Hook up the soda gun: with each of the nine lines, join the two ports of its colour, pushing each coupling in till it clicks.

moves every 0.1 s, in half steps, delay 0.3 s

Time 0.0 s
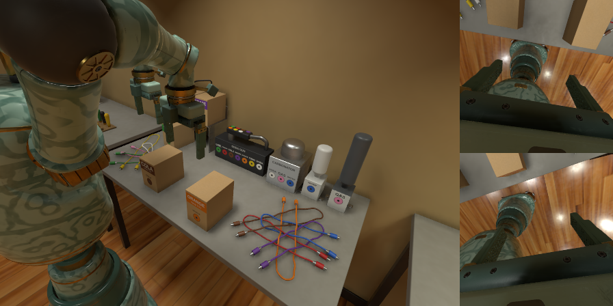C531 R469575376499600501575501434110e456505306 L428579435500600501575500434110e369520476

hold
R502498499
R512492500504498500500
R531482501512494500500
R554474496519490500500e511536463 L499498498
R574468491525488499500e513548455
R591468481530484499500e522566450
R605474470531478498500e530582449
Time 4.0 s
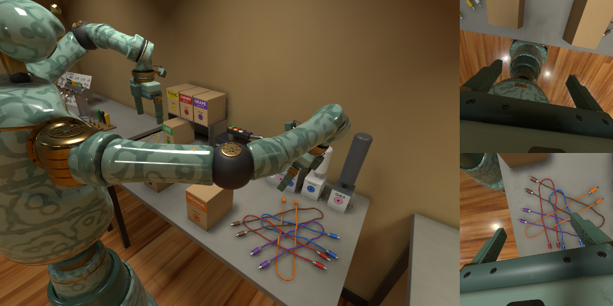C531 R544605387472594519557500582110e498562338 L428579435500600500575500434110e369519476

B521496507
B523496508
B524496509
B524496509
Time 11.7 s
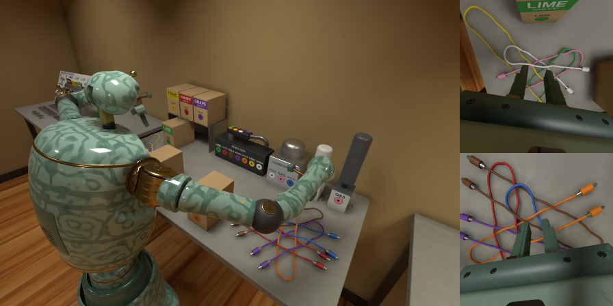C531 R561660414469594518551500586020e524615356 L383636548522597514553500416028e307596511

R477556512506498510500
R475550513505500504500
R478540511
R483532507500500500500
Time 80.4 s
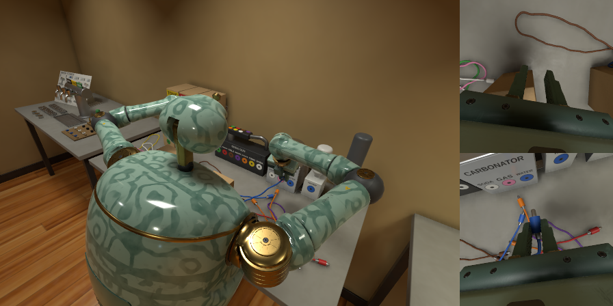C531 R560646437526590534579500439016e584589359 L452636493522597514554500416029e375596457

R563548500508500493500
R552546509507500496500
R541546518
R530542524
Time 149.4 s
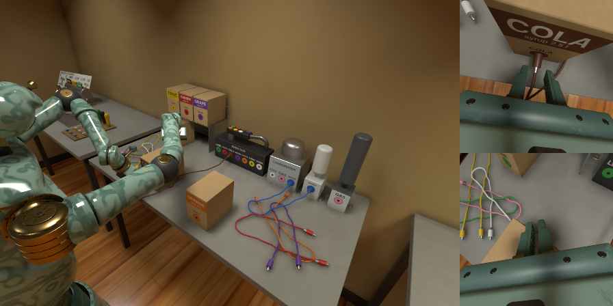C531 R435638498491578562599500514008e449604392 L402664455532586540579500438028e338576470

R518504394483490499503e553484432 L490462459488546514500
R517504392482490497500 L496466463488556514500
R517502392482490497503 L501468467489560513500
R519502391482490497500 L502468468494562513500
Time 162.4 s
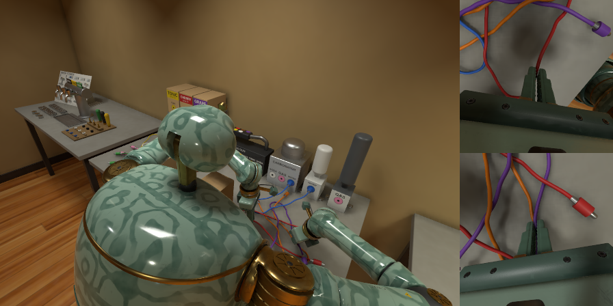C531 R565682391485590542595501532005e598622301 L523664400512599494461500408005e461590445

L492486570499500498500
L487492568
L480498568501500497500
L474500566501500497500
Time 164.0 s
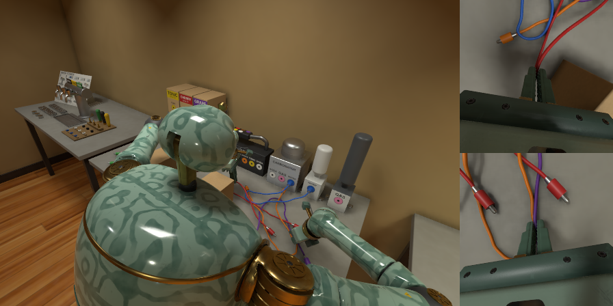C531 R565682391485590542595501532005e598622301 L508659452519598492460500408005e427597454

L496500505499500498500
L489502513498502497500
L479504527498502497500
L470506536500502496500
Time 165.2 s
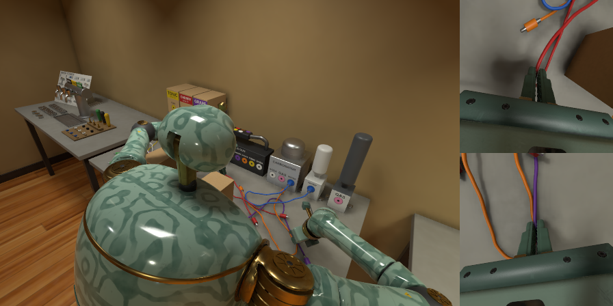C531 R565682391485590542595501532005e598622301 L495662468526596487456500410005e413603454

L459508548497504495500e486502496
L457508549497504495500
L456510547498504497500
L456506547498504497500
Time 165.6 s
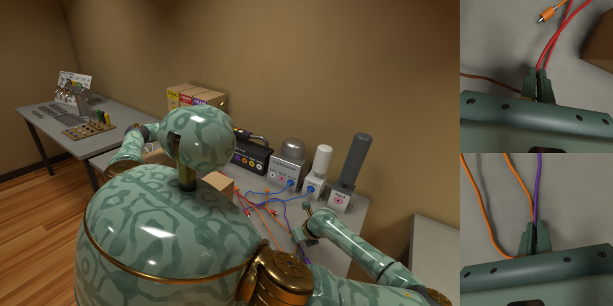C531 R565682391485590542595501532005e598622301 L486664479531594484453500412005e407606452

L459506548500504496500
L458508546500504496500
L459508545497502495500
L466508537498502497500
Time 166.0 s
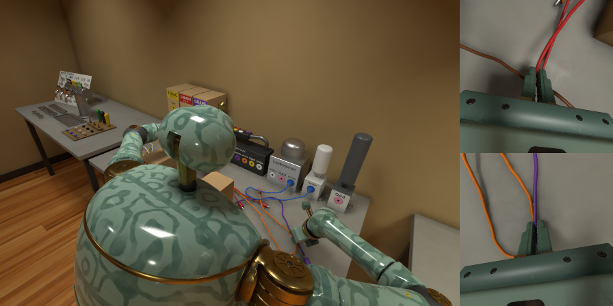C531 R565682391485590542595501532005e598622301 L477665490534592480450500413005e406608452

L476504526499502498500
L482502517
hold
L497500502500500500500
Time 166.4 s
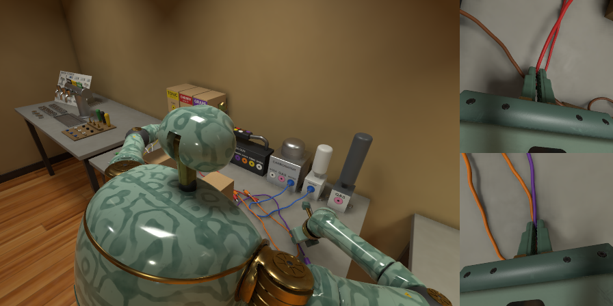C531 R565682391485590542595501532005e598622301 L469667499537590478448500414005e407610452

hold
L498500501
L500500500
L507496496
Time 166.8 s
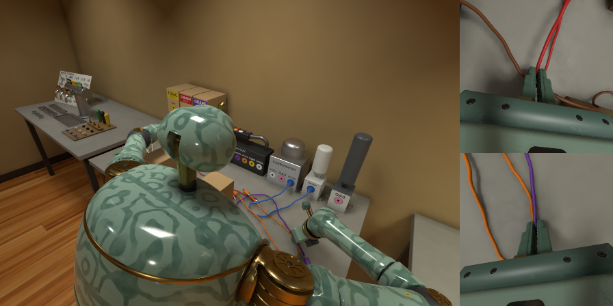C531 R565682391485590542595501532005e598622301 L467668501538590477448500415005e409610453

L513488490501500502500
L522480482502498503500
L533472473
L542466468501498502500e498476501
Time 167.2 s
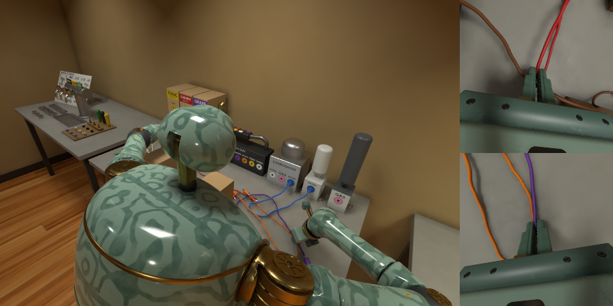C531 R565682391485590542595501532005e598622301 L467667501538590477448500415005e409610453

L544460465500498504500
L544452465501498506500
L542450466503498505500
L540444469503498505500
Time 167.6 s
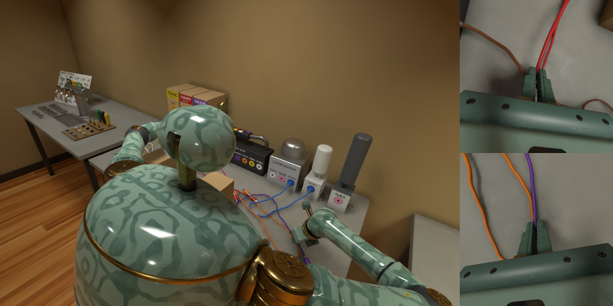C531 R565682391485590542595501532005e597622301 L474662496536591479449500414005e407607452

L537440471504498507500
L534438475502498508500
L527442482502498508500
L511450498
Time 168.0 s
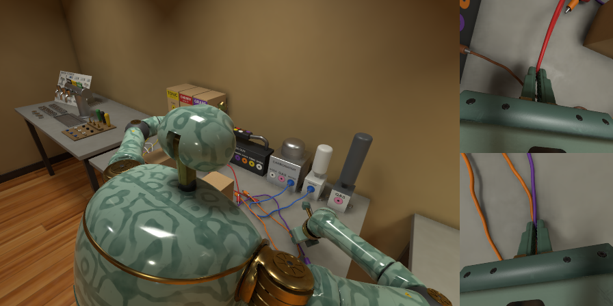C531 R565682391485590542595500532005e597622301 L482651488532593482451500413005e409601453

L492462518502500503500
L474476539
L459488552500502500500
L456500559
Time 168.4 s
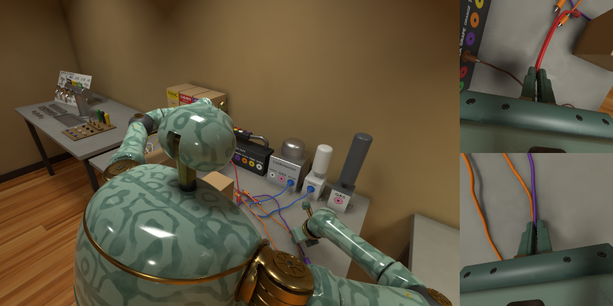C531 R565682391485590542595501532005e597622301 L488638484527595485452500412005e413595453

L460510558499504498500e518502503
L467516554499504498500
L475518545501504497500
L483516531
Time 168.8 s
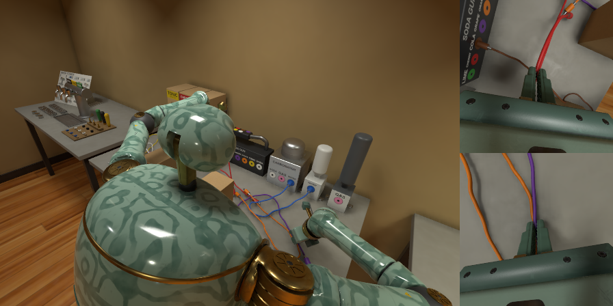C531 R565682391485590542595500532005e597622301 L480635495527595484451500413005e415594453

L488512519500502500500
L493506509
hold
hold
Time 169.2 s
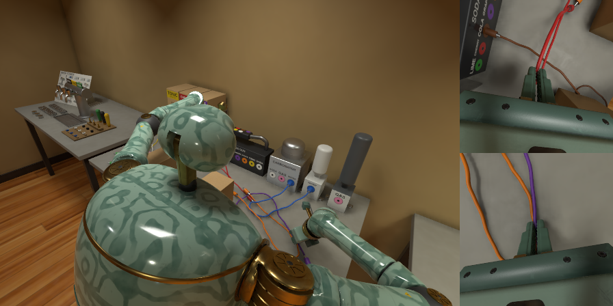C531 R565682391485590542595501532005e597622301 L475639505529594482448500414005e420596454

hold
hold
R503504501 B500501500
R505504497 B500502500
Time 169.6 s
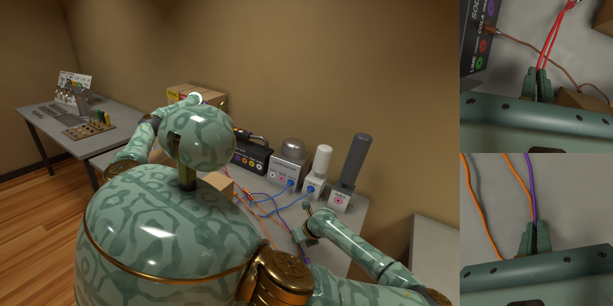C531 R565682391485590542595501532005e597622301 L474640506528594482448499415005e421596454

R509504495 B500504500
R512504493 B500506500
R514504489 B500508500
R516504488 B500509500
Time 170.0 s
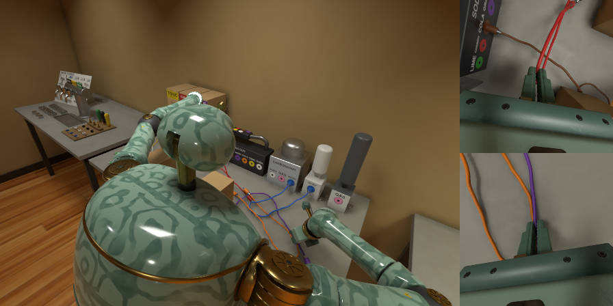C531 R565682391485590542595501532005e597622300 L473640506528594482448499415005e421596454

R518504487 B500511500
R521504485 B500512500
R523504484 B500513500
R524504481 B500514501
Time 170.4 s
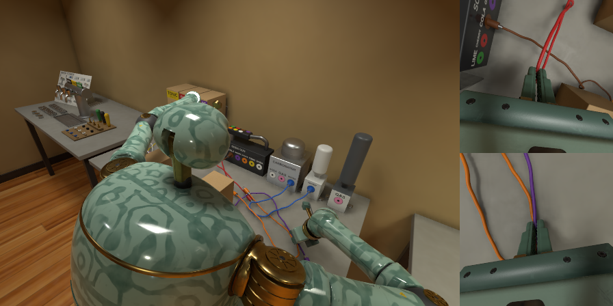C531 R565682391485590542595501532005e595621300 L471640508528594482448499415005e418596456

R525504480499502498500 L498498501500500500500 B500515501
R525504480 B500515500
R525504480 B500516500
R527504479 B500516500
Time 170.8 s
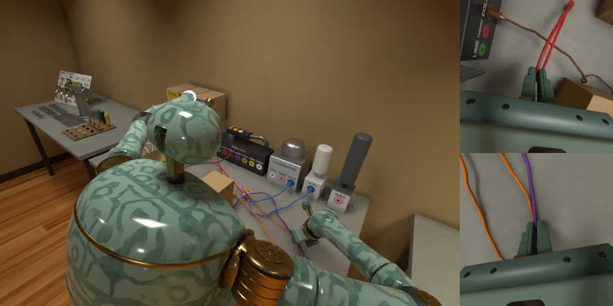C531 R565682391485590542595500533005e590620299 L466640512528594482448499415005e414596460

R527504479 B500516500
R525504480 B500516500
R526504478 B500516500
R524504479 B500515500
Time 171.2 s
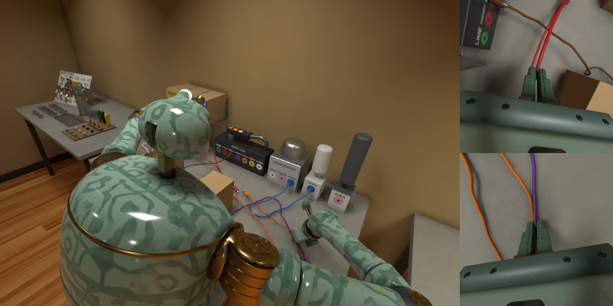C531 R565682391486590542595500532005e584618298 L460640516529594482448499415005e408596464

R523504480 B500514500
R522504482 B500514500
R520504483 B500513501
R517504485 B500511501
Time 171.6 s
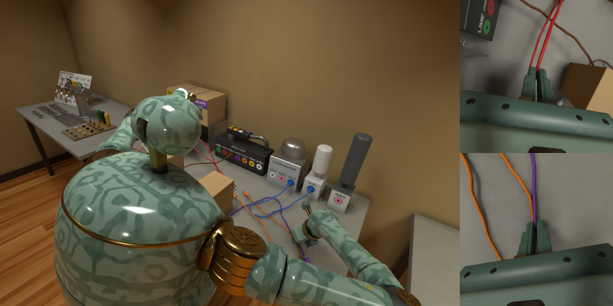C531 R565682392486590542595500532005e578617297 L454640521529594482448499415005e403596468

R513504487 B500509500
R512504488 B500508500
R510504489 B500507500
R508504493498500501500 B500506500
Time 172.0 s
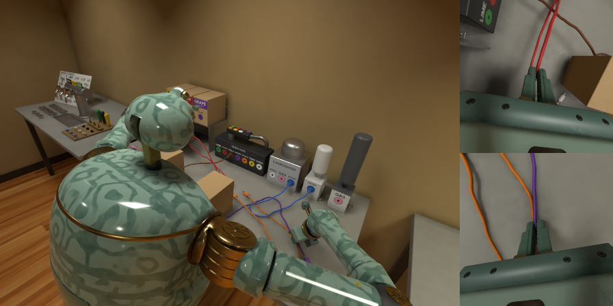C531 R565682392487590542595499532005e573616298 L450640524529594482448499415005e398596472

R504504495 B500504500
R501502497
hold
hold
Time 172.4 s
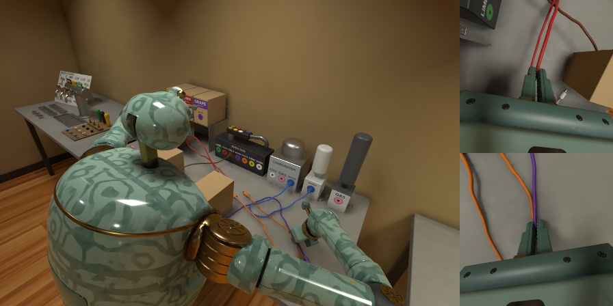C531 R565682392486590541595500532005e570615298 L448640526529594482448499415005e396596474

R500500500
hold
hold
hold
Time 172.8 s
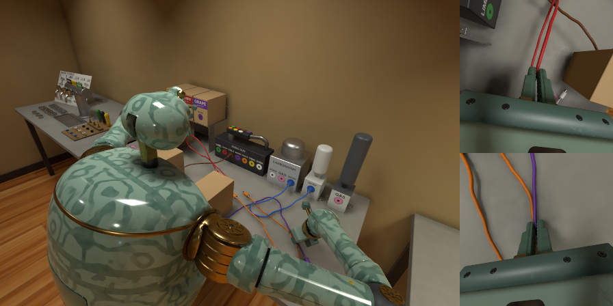C531 R565682392486590542595500532005e569615298 L448640526529594482448499415005e395596474

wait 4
R500500500500500500525 L505502492
L514504485499502498500
L526506473498502497500
L536512462498504497500
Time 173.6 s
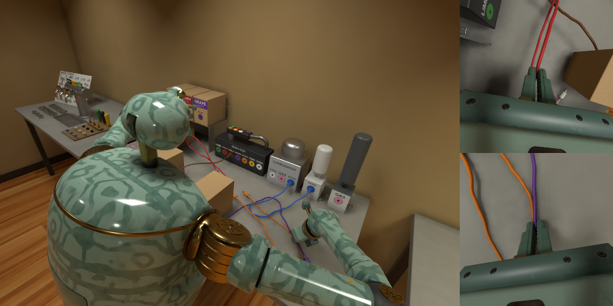C531 R565682392486590541595500532011e569615298 L448640525529594482448499415005e395596474

L537522457497506495500
R499498498 L536532458496504493500
R501492497 L529546462496504493500
R500484496 L519556470497506495500
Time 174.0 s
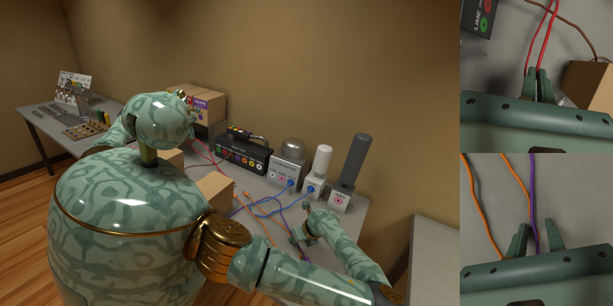C531 R565682392486590541595500532030e569615298 L454642519530593480446500416005e393597474

R500470493 L513566474496506493500
R501456490 L506568478496504493500
R503444489497500499500 L501566486497504495500e494526497
R505436488495500499500 L498562489497504495500
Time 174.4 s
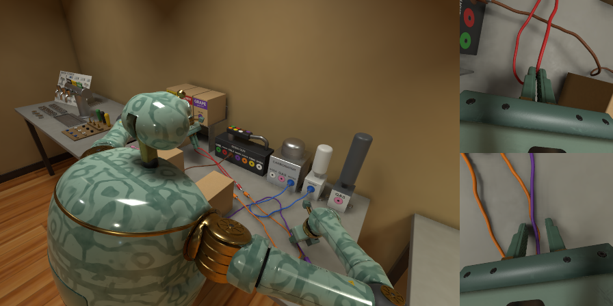C531 R566680391486590541595500532030e569614298 L460653512533592477443500418005e390603474

R505428488494500497500 L495558496
R503426489491500496500 L493552500498502497500
R501428490491500496500 L491546501
R502438492492500498500 L492538502499502498500
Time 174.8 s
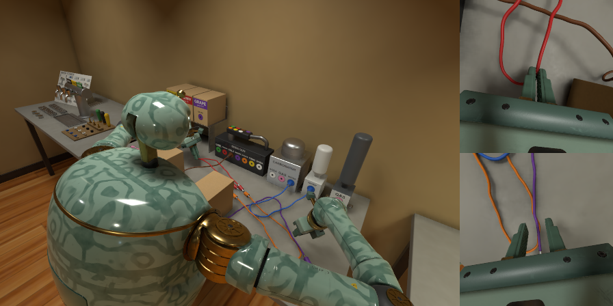C531 R567667389487591539595500532030e569610295 L460668509536589473440500420005e389610473

R503454494 L495526503
R502470496497500499500 L497516502500500500521
L497506499
R499496498
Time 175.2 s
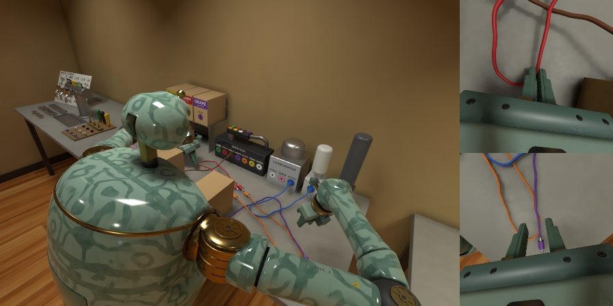C531 R567653386489594534595500532030e569607295 L459677509537588471439500421005e390615473

hold
hold
hold
hold
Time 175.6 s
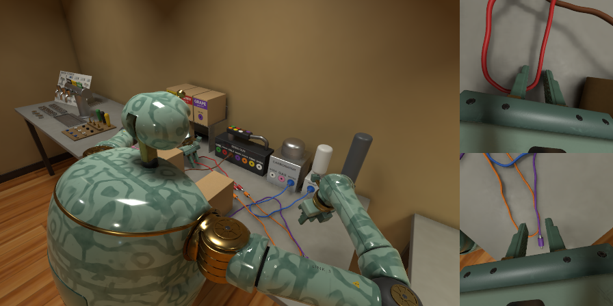C531 R567650386489594533595500532030e569606296 L459679509537588471439500421026e391616473

hold
hold
L498492501
L497480502
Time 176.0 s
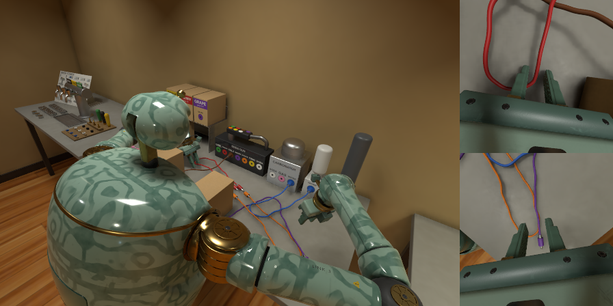C531 R567650386489594533595500532030e569606296 L459679509537588471439500421026e390616473

L497462502503500501500
L498448501504500502500
L508438493503500505500
L521434485503500505500e502460503
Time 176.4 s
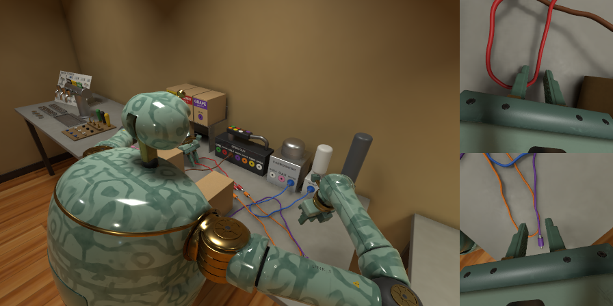C531 R567650386489594533595500532030e569606296 L458676510537589472439500421026e390615473

L534430475504500507500
L547430465504500507500
L555442460503500505500
L561456457505500504500
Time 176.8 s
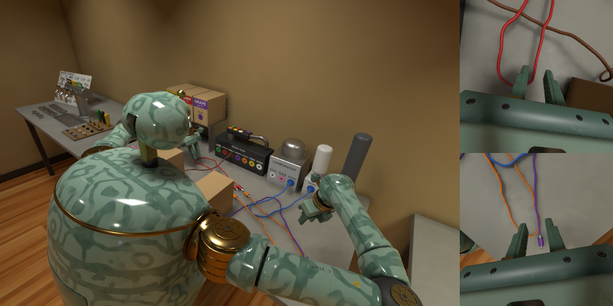C531 R567650386489594533595500532030e569606296 L461662508534591475439500420026e389609473

L566476454
L568492450501500502503
L572502448501500502500
L571508447501500502500e554492501
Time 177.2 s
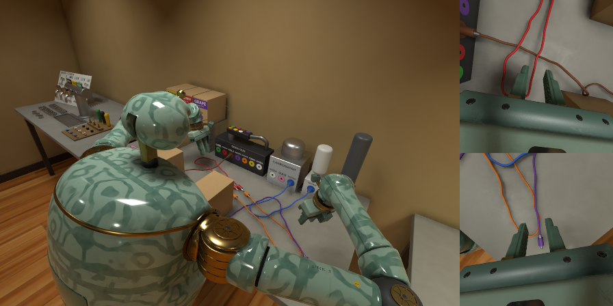C531 R567650386489594533595500532030e569606296 L473651499530593478439501420026e394602474

L567508449501500502500
L558506456501500502500
L543504467
L525502480502500499500
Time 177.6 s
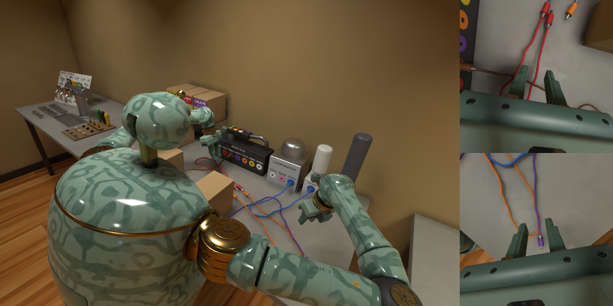C531 R567650386489594533595500532030e569606296 L489652487528594479439500420029e404600474

L513500490
hold
hold
hold
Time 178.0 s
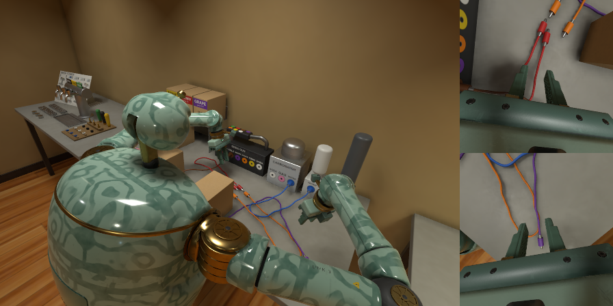C531 R567650386489594533595500532030e569606296 L497653481527594479439500420029e412600473

hold
hold
L497498499
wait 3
R505494497500506500500 L505502492500502500500
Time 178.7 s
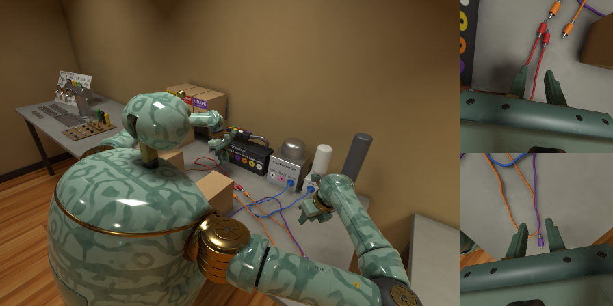C531 R567650386489594533595500532030e569606296 L497653481527594479439500420029e413600473

R513488495497514499500 L510504485500504500500
R524480490495524499500 L517508474500504500500
R533472485495536499500 L525512467500506500500
R544462481495546499500 L529514462500508500500
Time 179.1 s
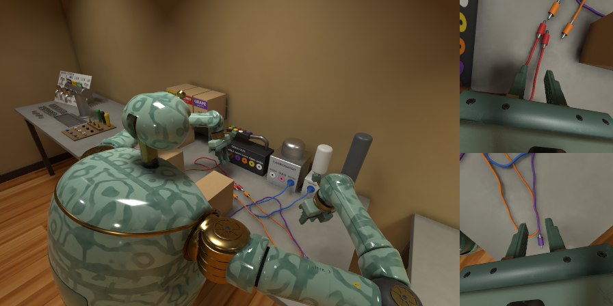C531 R568649386490594533596500529030e569606296 L498653480527594479439500421029e413600473

R551456477493552500500 L527512463500506500500
R546460480493550500500 L520510472500504500500
R539466484495542499500 L514506480500504500500
R526476489497528499500 L506502490
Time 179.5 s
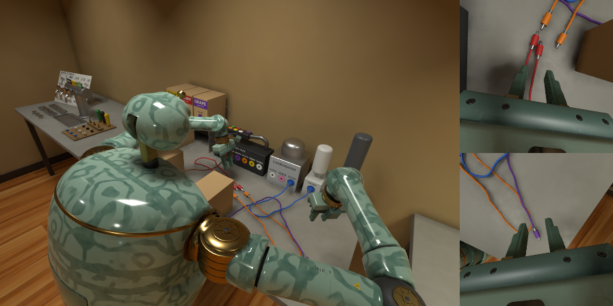C531 R577642382500595530600500500030e569604295 L503656473526594478435500424029e417602472

R515486491498518501500
R506492494
hold
R500500500 L500500500
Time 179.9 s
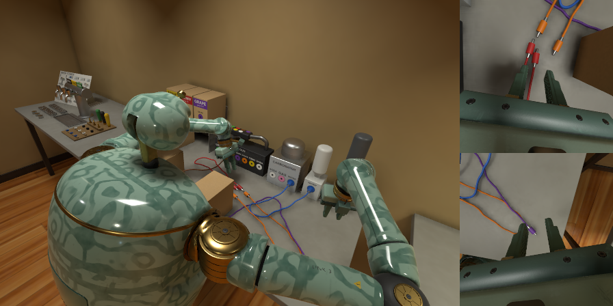C531 R584636379507596525596500472030e569602296 L506657470525594477433500425029e421603472

R500500500
hold
L494506501
L490516506501500502497
L484532512502498503500
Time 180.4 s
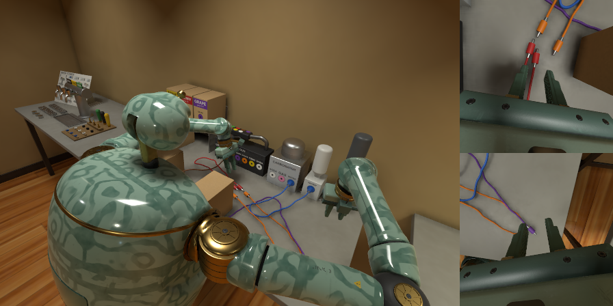C531 R585636379507597525596500470030e570602296 L506658470525594477433500425029e421603472

L480544514502498503500e489512502
L485552506504498502500
L494556501
L501552495501500502500
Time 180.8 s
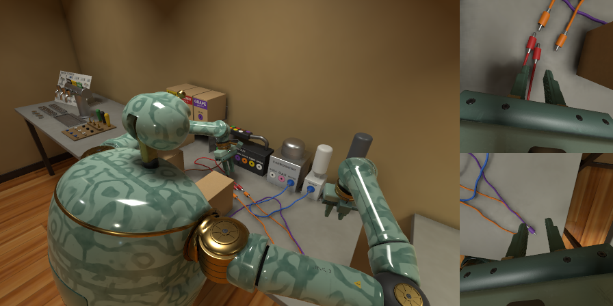C531 R585636379507597525596500471030e570602296 L504663472524595478434499425026e420605472

L507546491
L509536492
L507526491
L503518494
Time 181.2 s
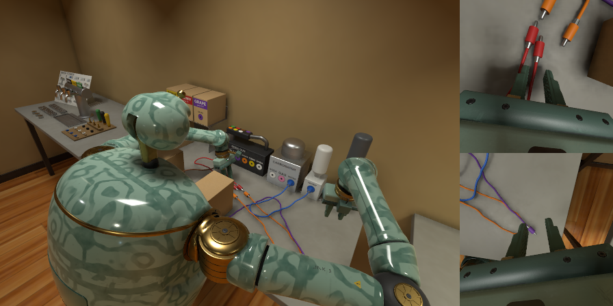C531 R585636379507597525596500471030e569602296 L503675472523595479434499425026e420610472

L502510496
L511504491
L520500483
L524498479
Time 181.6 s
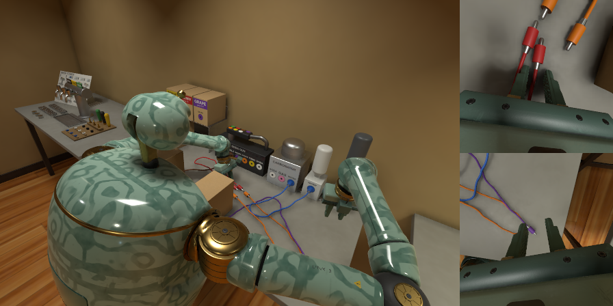C531 R585636379507597525596500471030e569602296 L504680470523595480434499424026e422614471

L523498480
L513498487
hold
hold
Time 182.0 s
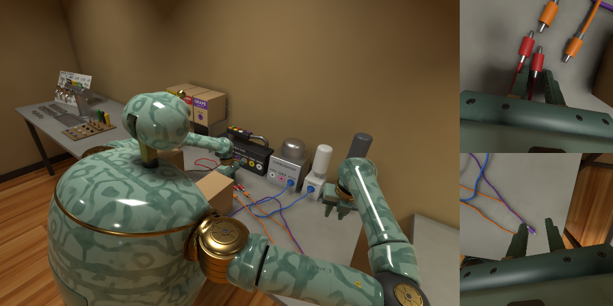C531 R585636379507597525596500471030e569602296 L509681467523595480435499424026e425614469

L497500499500500500474
hold
hold
hold
